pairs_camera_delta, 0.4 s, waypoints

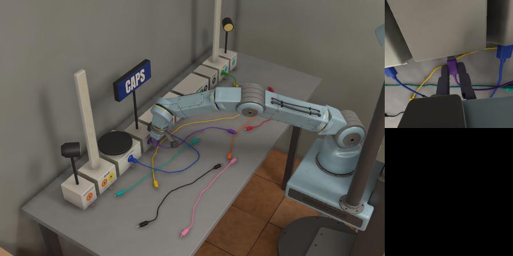R -150 62 1861, -23 66 72, 53 -53 66, 15. Base. Camera 1286, 1 -77 -64

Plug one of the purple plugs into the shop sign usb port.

position x=-6 y=-3 z=+3 rotation rx=+0.0 ry=+0.0 rz=+0.0 grip=-15 | base forward=+0 left=+0 turn_left=+0.0
